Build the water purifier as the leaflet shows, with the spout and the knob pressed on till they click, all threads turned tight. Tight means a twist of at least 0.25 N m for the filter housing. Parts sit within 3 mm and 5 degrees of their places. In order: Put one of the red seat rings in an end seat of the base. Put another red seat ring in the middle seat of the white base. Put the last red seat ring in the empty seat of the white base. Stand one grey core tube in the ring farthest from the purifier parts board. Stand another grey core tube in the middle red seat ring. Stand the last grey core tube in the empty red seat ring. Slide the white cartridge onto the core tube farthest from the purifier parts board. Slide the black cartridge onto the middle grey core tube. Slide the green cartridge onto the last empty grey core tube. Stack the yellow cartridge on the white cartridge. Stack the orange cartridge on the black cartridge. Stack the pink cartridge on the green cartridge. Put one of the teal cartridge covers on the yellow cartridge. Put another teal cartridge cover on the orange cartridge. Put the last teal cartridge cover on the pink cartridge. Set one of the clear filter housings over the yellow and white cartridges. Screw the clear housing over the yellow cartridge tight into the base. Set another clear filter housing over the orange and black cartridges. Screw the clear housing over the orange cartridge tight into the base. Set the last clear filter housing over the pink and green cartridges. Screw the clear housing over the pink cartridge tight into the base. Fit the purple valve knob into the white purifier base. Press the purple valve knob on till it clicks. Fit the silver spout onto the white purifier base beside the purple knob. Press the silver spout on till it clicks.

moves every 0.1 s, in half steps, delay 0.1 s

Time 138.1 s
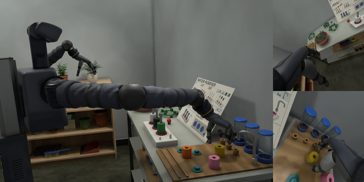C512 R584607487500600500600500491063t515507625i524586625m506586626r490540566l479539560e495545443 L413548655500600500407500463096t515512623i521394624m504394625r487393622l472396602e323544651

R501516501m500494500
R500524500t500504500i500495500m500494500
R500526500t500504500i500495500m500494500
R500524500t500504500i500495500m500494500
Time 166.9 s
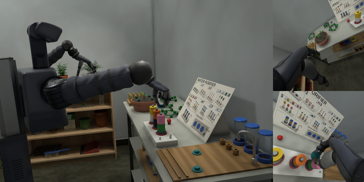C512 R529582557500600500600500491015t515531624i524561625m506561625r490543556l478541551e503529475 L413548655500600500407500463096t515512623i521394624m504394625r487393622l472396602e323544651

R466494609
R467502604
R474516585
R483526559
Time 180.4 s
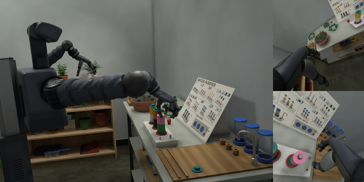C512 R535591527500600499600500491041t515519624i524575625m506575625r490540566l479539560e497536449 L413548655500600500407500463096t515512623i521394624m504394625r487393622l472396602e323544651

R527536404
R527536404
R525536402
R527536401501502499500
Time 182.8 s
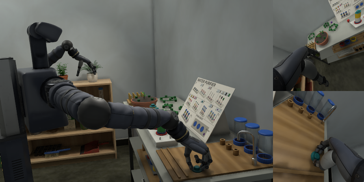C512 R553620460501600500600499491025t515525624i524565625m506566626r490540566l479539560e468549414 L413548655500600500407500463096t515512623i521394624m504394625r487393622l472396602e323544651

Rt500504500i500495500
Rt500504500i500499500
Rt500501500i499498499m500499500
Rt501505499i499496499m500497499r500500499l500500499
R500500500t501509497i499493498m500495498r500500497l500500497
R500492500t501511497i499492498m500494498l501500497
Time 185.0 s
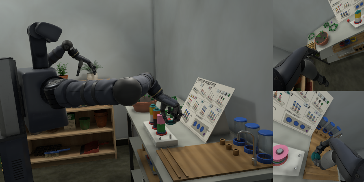C512 R536590517501600500600499491022t513528624i524562626m506567625r490542556l478542551e491539438 L413548655500600500407500463096t515512623i521394624m504394625r487393622l472396602e323544651

R471470596e536470586
R471474593e530474588
R474484579e523480576
R481494560
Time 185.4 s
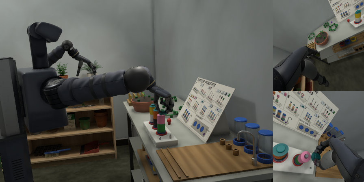C512 R530584537501600500600499491022t513528624i524562626m506567625r490542556l478542551e499533456 L413548655500600500407500463096t515512623i521394624m504394625r487393622l472396602e323544651

R490502531
R498502510
R500500500501500501500
hold
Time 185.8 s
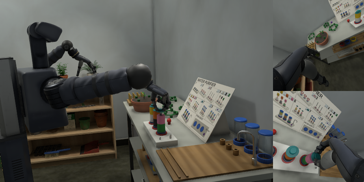C512 R528584543500600500600500491022t513528624i524562626m506567625r490542556l478542551e501531465 L413548655500600500407500463096t515512623i521394624m504394625r487393622l472396602e323544651

hold
R503504500
R504508499503500500500t502509498i499495499m500496499r500501500l500500499
R503510497t502508498
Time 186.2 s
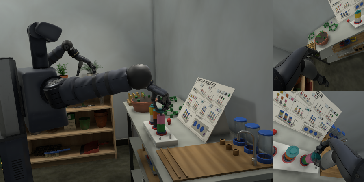C512 R528585544500600500600500491022t513528624i524562626m506567625r490542556l478542551e501531464 L413548655500600500407500463096t515512623i521394624m504394625r487393622l472396602e323544651

R501510499i499496499
R500510500t502507499m500497499l501500501
R500510500r500500501
R500510500t502506499i499497499
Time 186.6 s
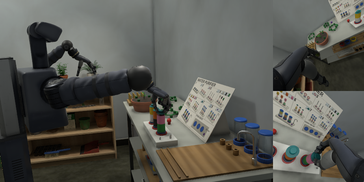C512 R528587543500600502600500491022t514528624i524561626m507567626r490543556l478542551e501533464 L413548655500600500407500463096t515512623i521394624m504394625r487393622l472396602e323544651

R501512501r500499501l500500501
hold
Rr500499501
Rl501499501
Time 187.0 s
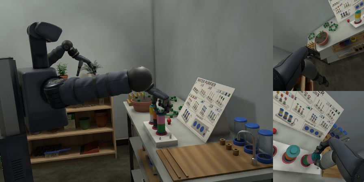C512 R528589544500600502600500491021t514528625i524561626m507567626r490542558l478541552e502534464 L413548655500600500407500463096t515512623i521394624m504394625r487393622l472396602e323544651

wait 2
Rt501504499i499499499m500498499r500500502l500500502
R500498500500498500500t501501499i499503499m500499499r499500504l501498503
R500496500t501499500i500505500m499500500r500499503l500499505
R500494500500502500500i500505500
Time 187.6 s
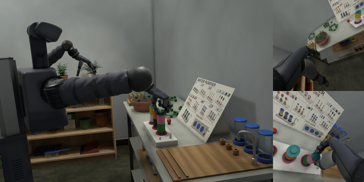C512 R528589544500600501600500492023t515527624i523563625m507567625r490542561l479539555e502534464 L413548655500600500407500463096t515512623i521394624m504394625r487393622l472396602e323544651

R500492500r500500502l500500503
R500488500i500501500r500500502
R500480500m501500500
R500472500r500500502l500500501
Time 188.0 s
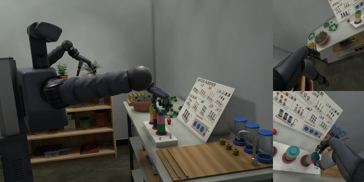C512 R528587544500600501600500490025t515526624i524567625m506567625r490541563l479539559e502533464 L413548655500600500407500463096t515512623i521394624m504394625r487393622l472396602e323544651

R500478500
hold
Rr500499501
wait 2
R500492500e499488499 L500492500e499492499
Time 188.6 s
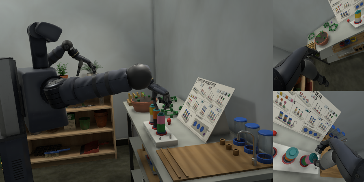C512 R528583544500600501600500490025t515526624i524567625m507567625r490540566l478539560e501532464 L413548655500600500407500463096t515512623i521394624m504394625r487393622l472396602e323544651

R500478500e499474499 L500478500e499478499
R500464500e499460499 L500462500e499464499
R499452499e499454499 L499452499e501456501
R499442499e499450499 L499442499e507454505
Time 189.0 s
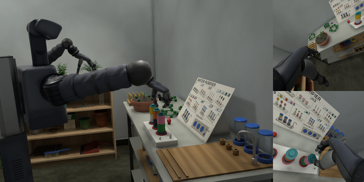C512 R528579544500600501600500490025t515526624i524567625m507567625r490540566l478539560e501527464 L413544655500600500407500463096t515512623i521394624m504394625r487393622l472396602e323540651

R500448500e499454499 L500448500e504456502
R500454500e500456500 L500454500e501458501
R500460500e500458500 L500460500e499458499
R500458500e500458500 L500460500e499458499
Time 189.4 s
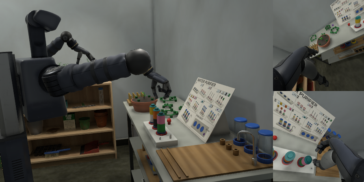C512 R528568544500600501600500490025t515526624i524567625m507567625r490540566l478539560e501517464 L413533655500600500407500463096t515512623i521394624m504394625r487393622l472396602e324530651

R500460500e500460500 L500460500e499458499
R500460500e500460500 L500460500e499460499
R500462500e500460500 L500460500e499460499
R500468500e501462499 L500468500e495460497
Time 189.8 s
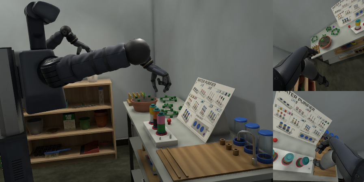C512 R528559544500600501600500490025t515526624i524567625m507567625r490540566l478539560e501508464 L413524655500600500407500463096t515512623i521394624m504394625r487393622l472396602e324521651

R500482500e501474499 L500482500e490472495
hold
hold
L500500500
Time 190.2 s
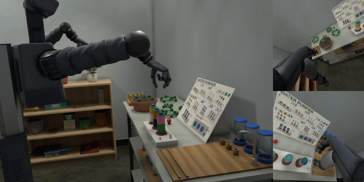C512 R528555544500600502600500490025t515526624i524567625m507567625r490540566l478539560e501502464 L413520655500600500407500463096t515512623i521394624m504394625r487393622l472396602e323515651

hold
hold
B500500495
B500500482
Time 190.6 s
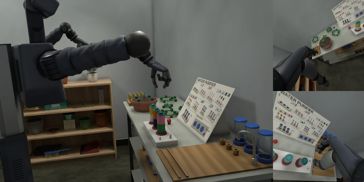C512 R528555544500600501600500490025t515526624i524567625m507567625r490540566l478539560e501502464 L413520655500600500407500463096t515512623i521394624m504394625r487393622l472396602e323515651

L501500499 B500500464
R502500496 L504498496500502500500 B500500448
R502500493 L506498495 B500500438
B500500433
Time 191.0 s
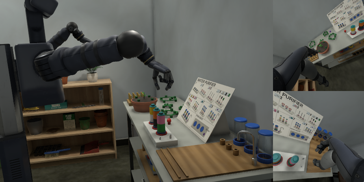C512 R530555526500600501598500479025t515526624i524567625m507567625r490540566l478539560e495502453 L428520650500600500403500474096t515512623i521394624m504394625r487393622l472396602e335515655

R500500497 B500500434
B500500440
B500500451
B500500466
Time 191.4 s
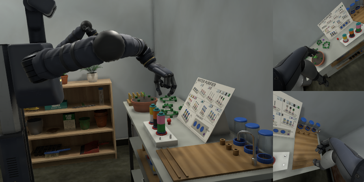C512 R528555497500600502592500461025t515526624i524567625m507567625r490540566l478539560e480503431 L451520638500600500400500493096t515512623i521394624m504394625r487393622l472396602e362515661

R498498504 L497500503 B500500484
R500498506 L496500504 B507500497
B520500502
R504502504 B536500501
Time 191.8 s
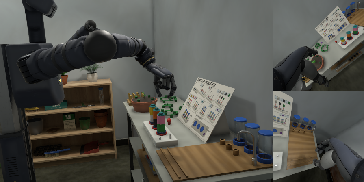C512 R528554491501600502590500457025t515526624i524567625m507567625r490540566l478539560e475502425 L457519635501600500400501497096t515512623i521394624m504394625r487393622l472396602e371515662

B548500500
B555500500
B553500500
B545500500
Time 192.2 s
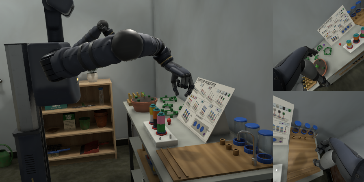C512 R550555496500600501590501457025t515526624i524567625m507567625r490540566l478539560e493502430 L479520640500600500400500497096t515512623i521394624m504394625r487393622l472396602e389515665

B532500500
B516500501
B503500507
B499500522
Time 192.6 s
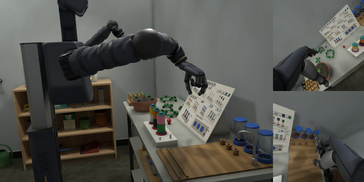C512 R561555499500600501590501457025t515526624i524567625m507567625r490540566l478539560e508502433 L490520643500600500400500497096t515512623i521394624m504394625r487393622l472396602e403515669

B499500540
R500500506 L498500504500498500500 B500500555
L502504509 B500500563
R501500504500498500500 B500500566
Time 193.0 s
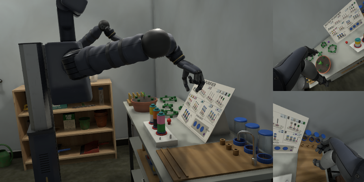C512 R562555518500600502595500469025t515526624i524567625m507567625r490540566l478539560e516502443 L473520651500600500401500484096t515512623i521394624m504394625r487393622l472396602e388515667

B500500563
B500500554
B500500539
L503500497 B500500521
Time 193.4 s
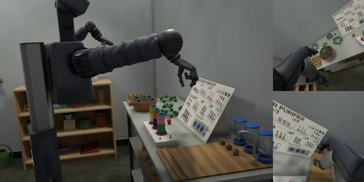C512 R561555545500600502599500487025t515526624i524567625m507567625r490540566l478539560e530503464 L450520661500600500406500467096t515512623i521394624m504394625r487393622l472396602e363515661

R503502497 L506500497
R503500495500502500500
hold
hold
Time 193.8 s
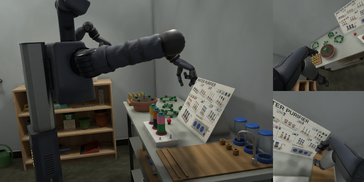C512 R562555547500600501599500488025t515526624i524567625m507567625r490540566l478539560e533503469 L448520661500600500406500465096t515512623i521394624m504394625r487393622l472396602e358515659

hold
L500500500
hold
hold
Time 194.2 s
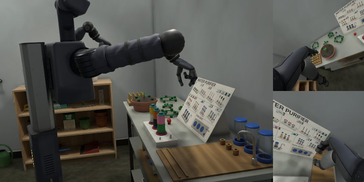C512 R562555547500600501599500488025t515526624i524567625m507567625r490540566l478539560e533502468 L448520661500600500406500465096t515512623i521394624m504394625r487393622l472396602e359515659

hold
hold
R524512479500498500500t500496500i500504500m500504500
R551524455500496500500t500488500i500512500m500513500
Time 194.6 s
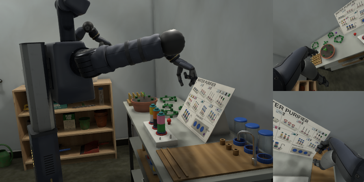C512 R562555547500600502599500489025t515526624i524567625m507567625r490540566l478539560e533502468 L448520661500600500406500465096t515512623i521394624m504394625r487393622l472396602e359515659

R569534436500496500500t500480500i500520500m500520500
R576536429500494500500t500478500i500522500m500522500
R576538429500494500500e483520451
R575538431499494499500e483516457
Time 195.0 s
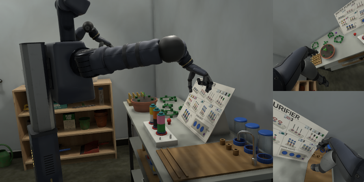C512 R577562534499600501600501492069t515505625i524589626m507589626r490540566l478539560e530508458 L449520661500600500406500465096t515512623i521394624m504394625r487393622l472396602e359515659

R576536432499494499500e486518467
R576538429500494500500e487520471
R576538429501494499500e490518477
R576538429e492518483
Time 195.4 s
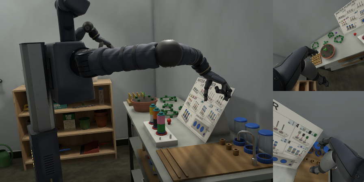C512 R591569521499600500600501496078t515500625i524593625m507593626r490540566l478539560e527511451 L448520661500600500406500465096t515512623i521394624m504394625r487393622l472396602e359515659

R578536431499496499500e497516494
R576538432499496499500e501516501
R575540433499496499500e505518509
R572542436501496499500e506516513
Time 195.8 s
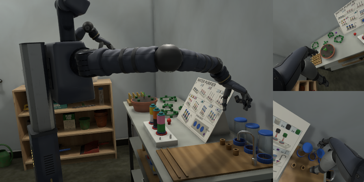C512 R609578504499600500600501500078t515500625i524593625m507593626r490540566l478539560e526515449 L448520661500600500406500465096t515512623i521394624m504394625r487393622l472396602e359515659

R560542447501494499500
R545536460499494499500
R522522480
R507506493
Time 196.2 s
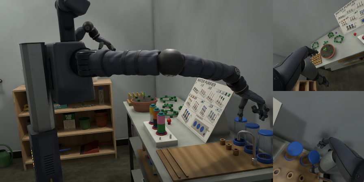C512 R621587494499600500600501504078t515500625i524593625m507593626r490540566l478539560e528519453 L448520661500600500406500465096t515512623i521394624m504394625r487393622l472396602e359515659

hold
hold
hold
hold
R500516500t500504500i500495500m500495500
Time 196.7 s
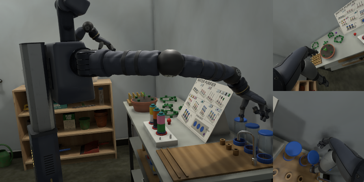C512 R621587493500600500600500504078t515500625i524593625m507593626r490540566l478539560e529520453 L448520661500600500406500465096t515512623i521394624m504394625r487393622l472396602e359515659

R499528501
R499532501t500504500i500495500
R500526500t500504500i500495500m500495500
R501520499t500504500i500495500m500495500
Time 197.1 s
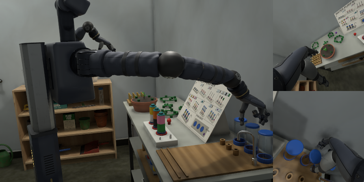C512 R621591494500600500600500504070t515504625i524589625m507589626r490540566l478539560e529521454 L448520661500600500406500465096t515512623i521394624m504394625r487393622l472396602e359515659

R500512500t500504500i500495500m500495500
R500504500t500504500i500495500m500495500
R500502500t500504500i500495500m500495500
Rt500504500i500495500m500495500
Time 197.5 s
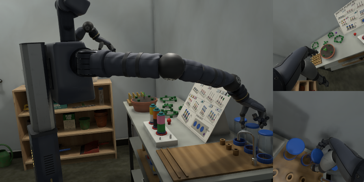C512 R621594494500600500600500504059t515508625i524582625m507583626r490540566l478539560e529523455 L448520661500600500406500465096t515512623i521394624m504394625r487393622l472396602e359515659

Rt500504500i500495500m500495500
Rt500504500i500495500m500494500
Rt500499500i500498500m500500499
R499496499t500507500i500498500m500497499l500500499
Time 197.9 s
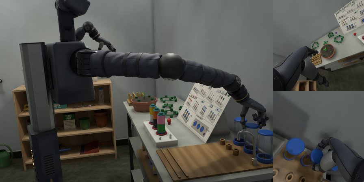C512 R621594494500600500600500504051t515511625i524576626m507577626r490540566l478539560e529523455 L448520661500600500406500465096t515512623i521394624m504394625r487393622l472396602e359515659

R499488499t500514498i499495499m499495498r500500497l501500497
R500468500t501520497i499493498m499492498
R500446500t501518498i499492499m500491498r500500497
R500434500t501518498i499490499m500489498r500500497l501500497
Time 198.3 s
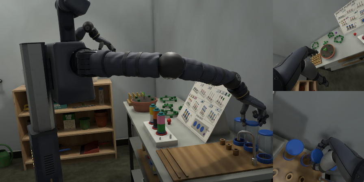C512 R621590493500600500600500504049t515513624i523577625m506578625r490540563l479539557e529522454 L449520661500600500406500465096t515512623i521394624m504394625r487393622l472396602e359515659

R499432501
R497432503r500500497e496472493
R496432504r500500497l500500498e496472493
R491434508e492474491
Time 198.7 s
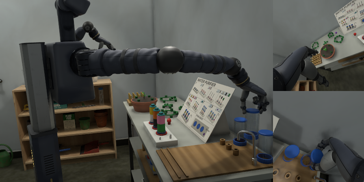C512 R621576494500600500600500504049t515512625i523576626m506577625r490540560l479539554e528517452 L448520661500600500406500465096t515512623i521394624m504394625r487393622l472396602e359515659

R485436511
R479440519r499501498l500501498
R474442525
R463446533501498501500
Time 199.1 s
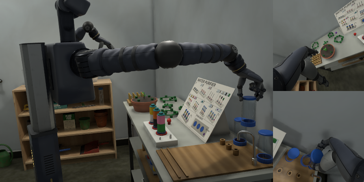C512 R618564496500600500600500504049t515512625i523576626m506577625r490540558l479539553e527512450 L448520661500600500406500465096t515512623i521394624m504394625r487393622l472396602e359516659

R451448544501496501500r500502499l500501499
R436460557500494500500
R425472569500492500500e493482493
R421486573500492500500
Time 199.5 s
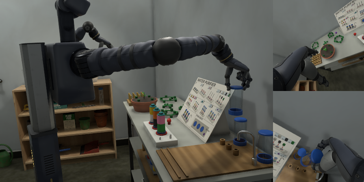C512 R608554505500600500600500506049t515512625i523576626m506577625r490542556l478541551e525509447 L448520661500600500406500465096t515512623i521394624m504394625r487393622l472396602e359516659

R421494573500494500500
R419502572500494503500
R419502572500494503500
R421502573500494500500e510490520
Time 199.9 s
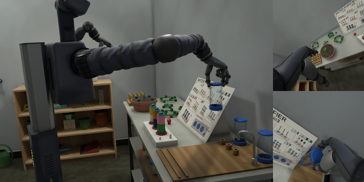C512 R589552523500600500599500512049t515512625i523576626m506577625r490542556l478541551e525507448 L448520661500600500406500465096t515512623i521394624m504394625r487393622l472396602e359516659

R419502575500494500500e514484531
R419502575501492501500e515484535
R418502573501492501500e516486542
R419500572500494500500
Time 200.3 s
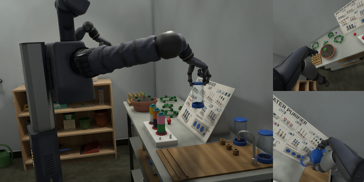C512 R572553539500600501599500517049t515512625i523576626m506577625r490542556l478541551e528504454 L448520661500600500406500465096t515512623i521394624m504394625r487393622l472396602e359515659

R421500573499494501500
R421500573500494503500
R421502573501494501500e516482569
R419502572500494500500e514482573
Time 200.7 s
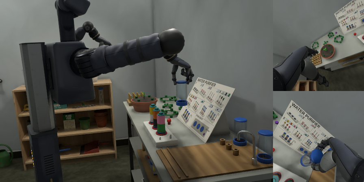C512 R555553554500600500598500521049t515512625i523576626m506577625r490542556l478541551e532502465 L448520661500600500406500465096t515512623i521394624m504394625r487393622l472396602e359515659

R419502572500494500500t500519497m500491498r500501499l500501500e511482581
R418502573500494500500e508486587
R421502573500496500500e502486595
R421506573501496501500e497492596
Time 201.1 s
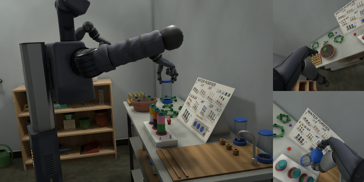C512 R537554570501600500597499525049t515513624i523576626m506577626r490543556l478542551e534498482 L448520661500600500406500465096t515512623i521394624m504394625r487393622l472396602e359515659

R424508571501494501500e493494592
R434512559500494500500e491498577
R451516544500494500500e491502559
R475512523
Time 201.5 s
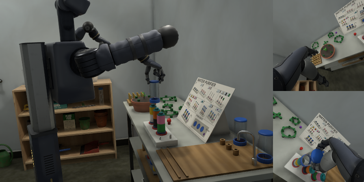C512 R522556584500600500596500529049t515513624i523576626m506577626r490543556l478542551e533497502 L448520661500600500406500465096t515512623i521394624m504394625r487393622l472396602e359515659

hold
hold
hold
hold
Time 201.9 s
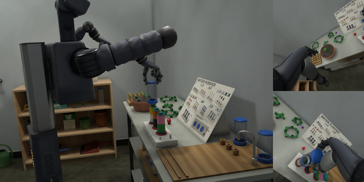C512 R521557585500600500596500529049t515513624i523576626m506577626r490543556l478542551e532497506 L448520661500600500406500465096t515512623i521394624m504394625r487393622l472396602e359515659

hold
R500504503
R503508503
R503508503
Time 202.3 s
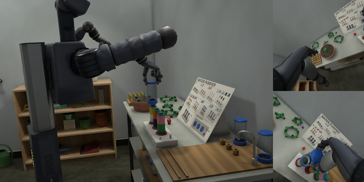C512 R521558586500600500596500529049t515513624i523576626m506577626r490543556l478542551e532497506 L448520661500600500406500465096t515512623i521394624m504394625r487393622l472396602e359515659

R500508500
R500508500499500499500
R500512500
R500534500500500500500
